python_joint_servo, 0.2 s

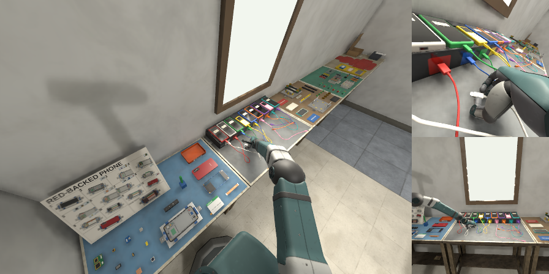R joints -42 77 56 7 27, 608 525 -4, -10 28 -95, 94 34 0, 8, tips 18 31 106, 18 64 108, 6 43 74. Torso joints 698. Base. Head 52 50. Camera -13 234 825, 40 51 -77, 79 -62 0
arm.servo_j([-0.725, 1.338, 0.979, 0.116, 0.477])
arm.gripper.move(0.008)
arm.move_thumb(0.018, 0.031, 0.106)
arm.move_index(0.018, 0.064, 0.108)
arm.move_middle(0.006, 0.043, 0.074)
torso.move(0.698)
base.move(0.000, 0.000, 0.000)
head.move(0.908, 0.873)

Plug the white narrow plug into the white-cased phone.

arm.servo_j([-0.729, 1.355, 0.923, 0.185, 0.335])
arm.gripper.move(0.009)
arm.move_thumb(0.017, 0.030, 0.106)
arm.move_index(0.018, 0.063, 0.108)
